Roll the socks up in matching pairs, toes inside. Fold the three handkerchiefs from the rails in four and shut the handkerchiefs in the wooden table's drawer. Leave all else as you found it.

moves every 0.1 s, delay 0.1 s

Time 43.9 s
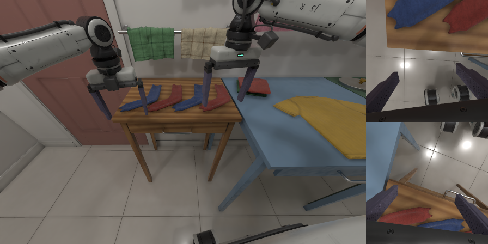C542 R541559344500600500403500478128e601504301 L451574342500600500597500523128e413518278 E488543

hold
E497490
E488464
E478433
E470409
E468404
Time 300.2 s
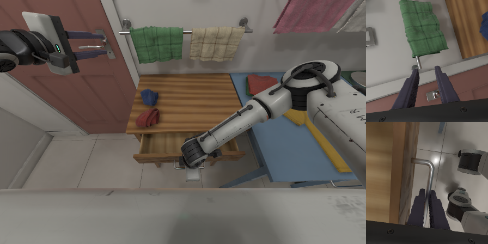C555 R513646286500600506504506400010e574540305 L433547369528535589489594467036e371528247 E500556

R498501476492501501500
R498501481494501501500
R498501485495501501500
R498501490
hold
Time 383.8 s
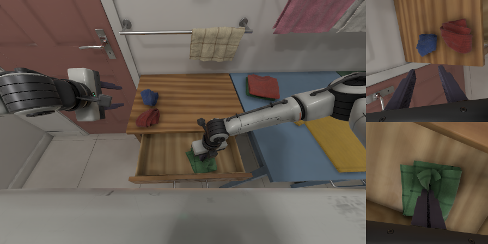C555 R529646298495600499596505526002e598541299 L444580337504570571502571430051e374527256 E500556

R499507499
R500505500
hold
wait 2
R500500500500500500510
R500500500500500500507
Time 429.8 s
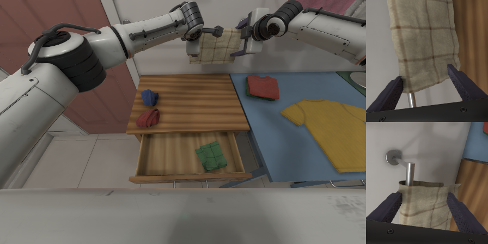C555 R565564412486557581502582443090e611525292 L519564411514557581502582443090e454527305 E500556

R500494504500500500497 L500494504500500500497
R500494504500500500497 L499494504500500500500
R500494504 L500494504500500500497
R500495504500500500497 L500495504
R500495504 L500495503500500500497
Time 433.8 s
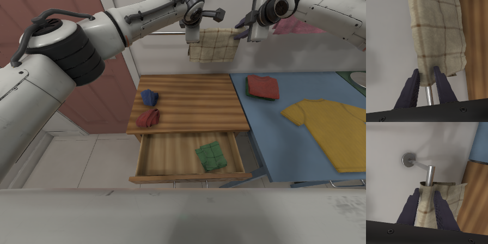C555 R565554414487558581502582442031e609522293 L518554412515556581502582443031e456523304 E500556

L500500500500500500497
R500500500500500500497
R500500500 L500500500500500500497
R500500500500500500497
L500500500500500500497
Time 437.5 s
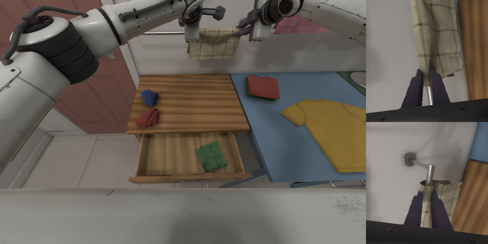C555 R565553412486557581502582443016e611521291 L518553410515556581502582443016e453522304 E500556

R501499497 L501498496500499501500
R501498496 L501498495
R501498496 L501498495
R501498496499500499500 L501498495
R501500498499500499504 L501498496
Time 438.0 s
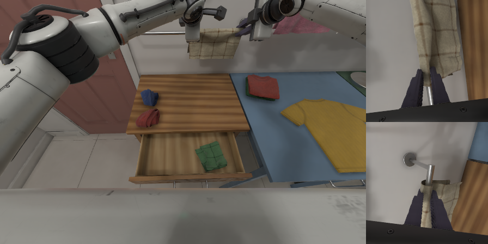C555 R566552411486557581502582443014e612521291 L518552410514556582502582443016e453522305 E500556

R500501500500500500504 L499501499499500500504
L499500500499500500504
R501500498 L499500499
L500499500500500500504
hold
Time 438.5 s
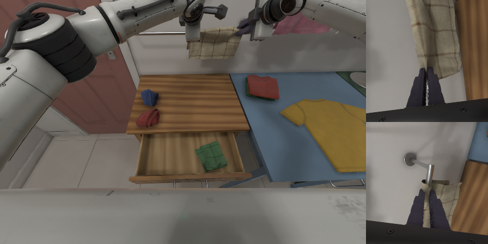C555 R566552410486557581502582443011e612521291 L518552408514557581502582442005e452522305 E500556

L499497502501500500504
hold
hold
hold
hold
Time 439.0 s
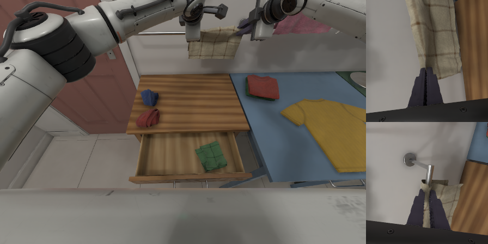C555 R566552410486557581502582443011e613521291 L518552408514557581502581442003e452521305 E500556

hold
hold
hold
hold
hold
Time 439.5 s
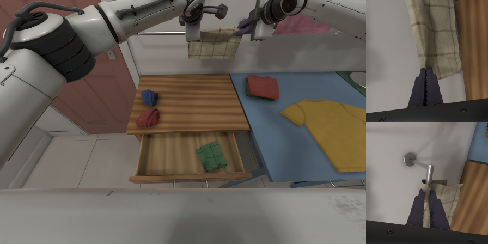C555 R566552410486557581502582443011e613521291 L518552408514557581502581442003e452521305 E500556

hold
hold
R500500500
L499499502
R500500499 L499498502
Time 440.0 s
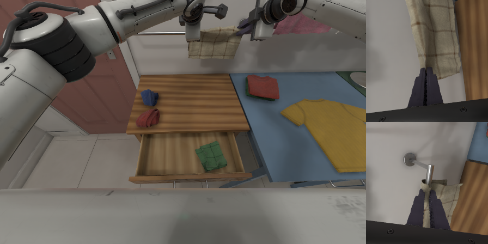C555 R566552410486557581502582443011e613521291 L518552408514557581502581442003e452521305 E500556

R500500499 L499498501501500500500
R500499499 L498498501
hold
R500499499 L499498500
R500499499 L499498500501500499500
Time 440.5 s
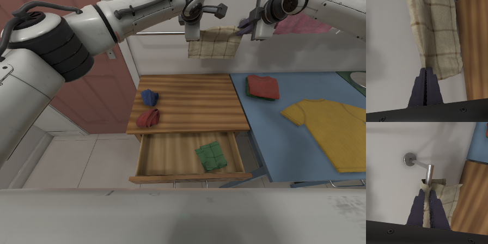C555 R566551410486557581502582442011e613520290 L518551408514557581502582443002e451521305 E500556

R501496497 L499495498
R501492495 L499493495500500500500
R501490493 L499491493
R502491493 L498491494
R502491494 L498492494
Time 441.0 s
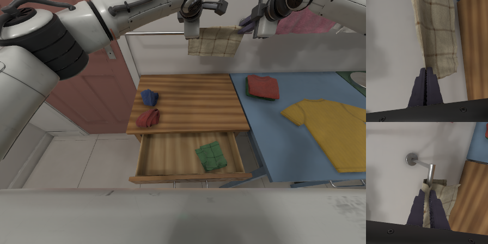C555 R566548407486557581502582443011e614519289 L517548406514556582502582443002e449520305 E500556

R502492494 L498493495
R502495496 L498495497
hold
hold
hold
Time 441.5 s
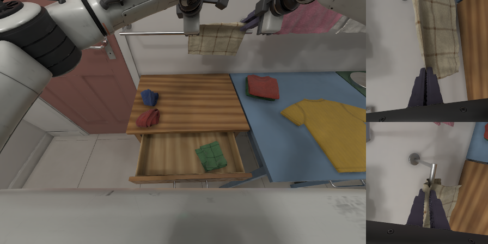C555 R566545405486557581502582442011e616518288 L517545404515556582502582443002e447519305 E500556

hold
hold
hold
hold
hold
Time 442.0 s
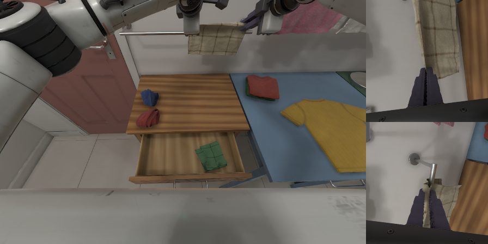C555 R566545405486557581502582442011e616518288 L517545404515556582502582443002e447519305 E500556

hold
hold
hold
hold
hold
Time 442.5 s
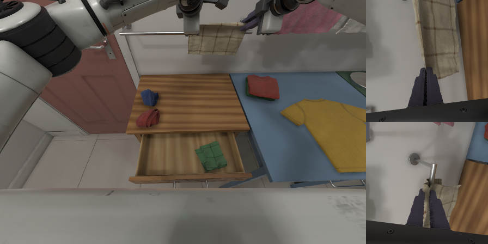C555 R566545405486557581502582442011e616518288 L517545404515556582502582443002e447519305 E500556

hold
hold
hold
hold
R501498500 L499499500
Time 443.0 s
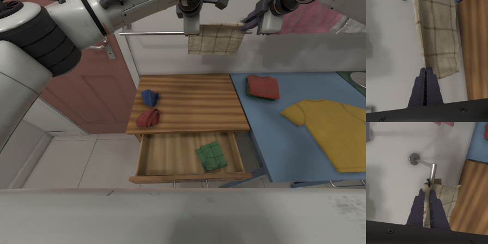C555 R566545405486557581502582442011e616518288 L517545404515556582502582443002e447519305 E500556

R501496499 L500497498
R500494497 L501494496
R499491496 L502491495
R498488494 L503489494
R498487493500501500500 L504487492
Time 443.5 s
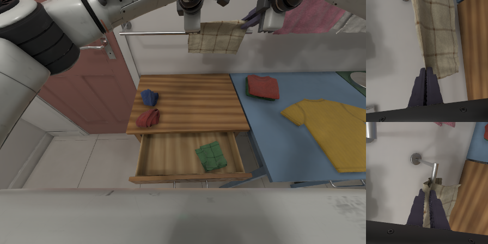C555 R566543404486557581502582442011e616517287 L517543402514556582502582443002e447517304 E500556

R498485492 L503485491499500500500
R498483492 L503484491
R499481491499500500500 L502482491499500500500
R500479491498500499500e499487497 L502478491499500500500
R500478490e499486496 L501478490498500500500e501484496
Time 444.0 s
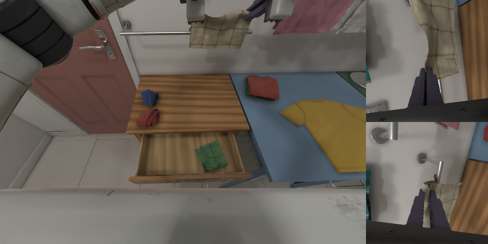C555 R566534399487557581502582442011e617514286 L519534398514557581502582442002e447513304 E500556

R499481489498500500500 L500481489498500500500
R500487487497500500500 L499487487497500500500
R499494485497500500500 L499494485497500500500
R498498481496500500500 L497497482496500500500
R497500478495500500500 L496499478496500500500
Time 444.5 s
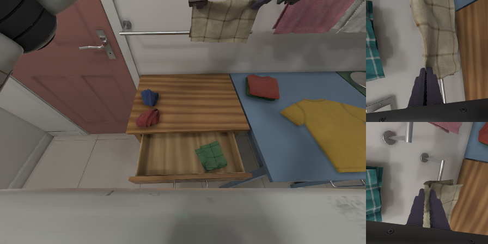C555 R565525393488561578502579439011e618509284 L519525391514560579503579439002e447507302 E500556

R495500477495500500500 L495500477495500500500
R493501478495500500500 L494502477495500500500
R491503479495500500500 L491503478494500500500
R489505479494500500500 L489506479494500500500
R487508479494500500500 L486509480494500500500
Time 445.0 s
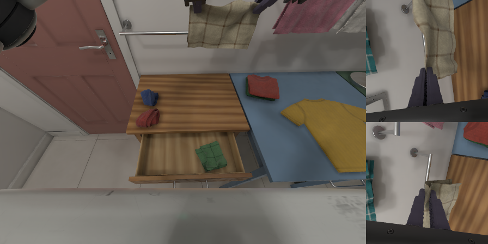C555 R562526381488567573502573432011e620507281 L516526379515567573503573432002e440505301 E500556

R484512479494500500500e498494500 L485512479493500500500
R482515479493500500500 L483514479493500500500
R481516479493500500500 L481517479493500500500
R480519480494500500500 L479519479494500500500e478505497
R479520480494499500500 L479519479494500500500
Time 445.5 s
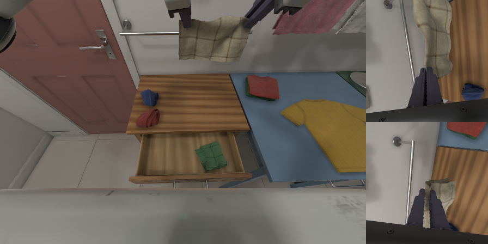C555 R554532369488576564502565424011e618505282 L507533367515575565503565424002e430508301 E500556

R479520479493499500500 L479518479493500500500
R478519479493500500500 L479519479493500500500
R479518479494500500500 L480519479493500500500
R480517479494500499500 L480517479493500500500
R481515479494500500500 L481515479493500500500
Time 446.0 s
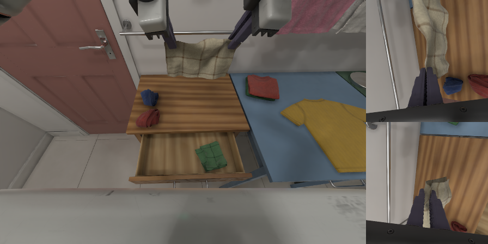C555 R542543357488582555503556417011e615506285 L496543355515581556503556417002e417513298 E500556

R481514479493500500500 L480514479493500500500
R480513478493500500500e489496507 L480513478493500500500
R479513478493500500500e487494507 L480513478493500501500
R479512478493500500500 L479512478494500501500
R479512478494500500500 L479512478494500500500
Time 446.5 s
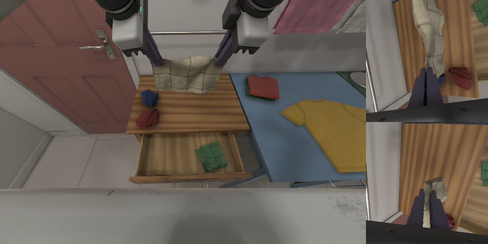C555 R532551345489589545503546411011e609504289 L485550343516588545503546411002e406517294 E500556

R479513478494500500500 L480513478493500500500
R480513478493499500500 L480513478493500500500
R481513479493499500500 L481512479493500500500e481504486
R483513480493500500500 L483513479493500500500
R485513481494500500500 L486513480493500500500
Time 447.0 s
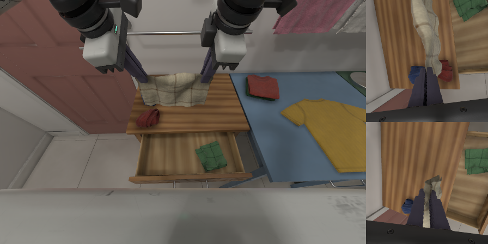C555 R521557333489593534503534406011e601504294 L474557331516592535503535406002e396521286 E500556

R487514482494500500500 L488514482493500500500
R489515482493500500500 L489515483493500500500
R491515483493500500500 L491516483494500500500
R492516484494500500500 L492516484494500500500
R493517485494500500500 L493516484494500500500
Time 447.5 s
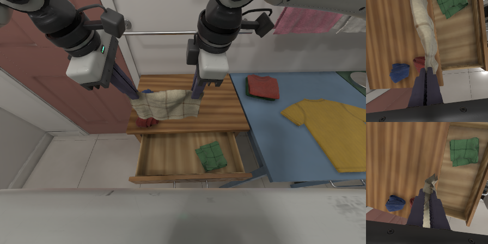C555 R514565323489597522503523403011e595506297 L467565321516596524504523403002e389525281 E500556

R494517485494500500500e497504503 L494517485493500500500
R495518485494500500500 L495518486494500500500
R497516488495500500500 L496516488495500500500
R498514490496500500500 L498514490495500500500
R499510493497500500500 L499510493496500500500
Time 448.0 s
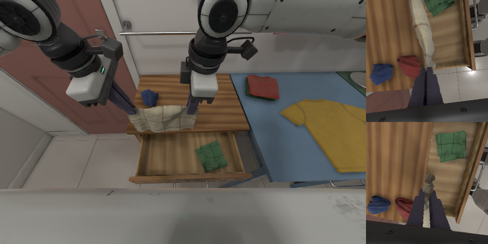C555 R511575315490599512503512401011e593510300 L464574313517598513504513401002e386529277 E500556

R499507495498500500500 L499507495
R500504498 L500504497499500500500
L500501499
hold
hold
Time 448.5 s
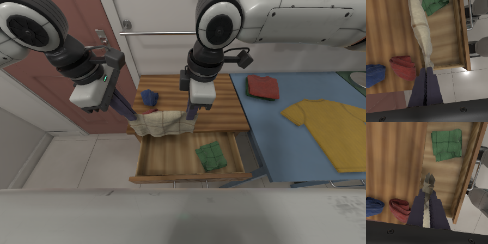C555 R511578313490599509503509400011e592512300 L464578311517598509504508400002e386530277 E500556

hold
hold
hold
hold
R500503500 L500503501
R501507500 L500507501
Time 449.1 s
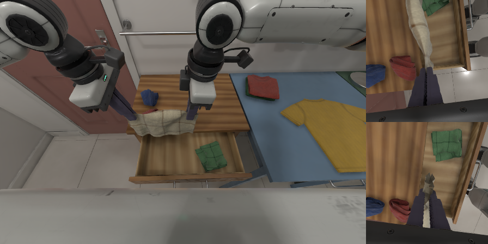C555 R511578313490599509503509400011e592512300 L464578311517598509504508400002e386530277 E500556

R501512501 L501512502
R502515502 L501517503
R502519503 L501521503
R503523503 L501523504501500500500
R502524503 L500524505
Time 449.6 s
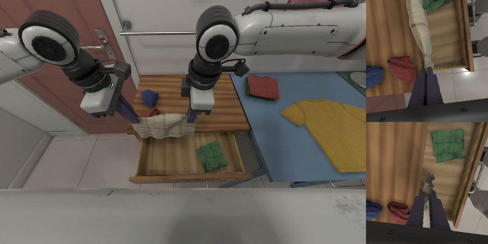C555 R511585314490599509503509400011e593516301 L464585312517598509504508400002e386533276 E500556

R502524504 L500524505
R501524505500500501500 L500525505
R500525505 L500526506
R500526506 L500525507
R500526507 L500525507
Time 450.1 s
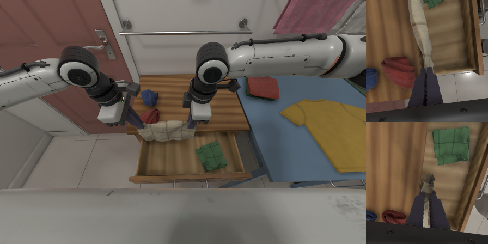C555 R512599316489599508503509400011e594524301 L464599315517598509504509400002e386539276 E500556

R500525506 L500525505
R499523504 L500524504
R500521502 L500521502501500499500
R500520500501500500500 L500519501
R500519499 L500519499502500500500
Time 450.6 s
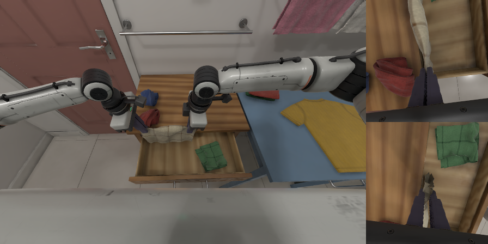C555 R512612319489599508503509400011e593531302 L464612317517598510504509400002e387545275 E500556

R500518498501500500500 L500518498
R500517495502500500500e497505501 L500517494
R500517490 L500517490501499500500e497506496
R500515487 L500516487
R500515485501500500500 L501514486501500500500
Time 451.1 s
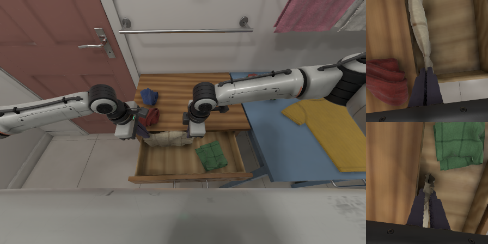C555 R512621316489599511503511401011e592534302 L464621315517598512504511401002e386548273 E500556

R500516484 L501516484
R500515485 L500516484501500500500
R501515484 L500515485
R501515483501500500500 L501515484501500500500
R501515483 L500515484
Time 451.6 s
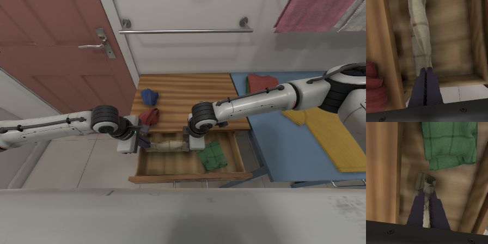C555 R512629308489599512503512401011e591539302 L465629307517598514504513401002e385551270 E500556

R501514484 L500514483
R500514484 L500513483
R500513484 L501513483
R501513483 L501513484499500500500
R501512484499500500500 L501513485
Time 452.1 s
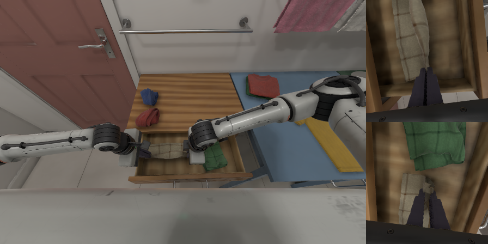C555 R513637299489599513503513401011e590546301 L465637297517598515504514401002e384555266 E500556

R500512485 L501512486
R500511487499499500500 L500511487499500500500
R501510488 L500510488
R500509490499500500500 L500510489499500500500
R500509491 L501508491
